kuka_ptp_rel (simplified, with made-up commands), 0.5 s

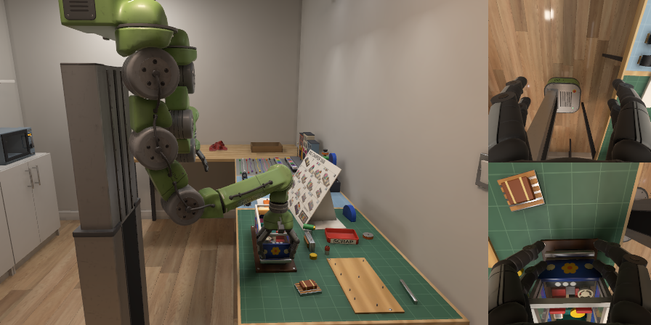R joints -26 -1 12 91 137 126 -18, 412 -28 874, 0 3 -100, -100 0 0, 76, tips 19 -46 147, 18 46 146, -18 47 147, -18 -47 146. L joints 92 -22 57 81 69 -159 158, 68 549 1005, 0 -1 -100, 100 1 0, 126, tips 18 74 147, 18 -74 147, -18 -74 147, -18 74 147. Torso joints 841. Base. Camera 273 -978 1407, 3 97 -24, 100 -3 0

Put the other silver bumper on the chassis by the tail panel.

R: PTP_REL {A1 1.14, A2 -2.97, A3 8.29, A4 3.05, A5 -10.22, A6 15.08, A7 -14.72}
R: GRIP(118.9)
R: SET_thumb({thumb_x 0.0, thumb_y -22.2, thumb_z 0.4})
R: SET_index({index_x 0.0, index_y 23.3, index_z 0.1})
R: SET_middle({middle_x 0.0, middle_y 22.8, middle_z 0.2})
R: SET_ring({ring_x 0.0, ring_y -23.3, ring_z 0.2})
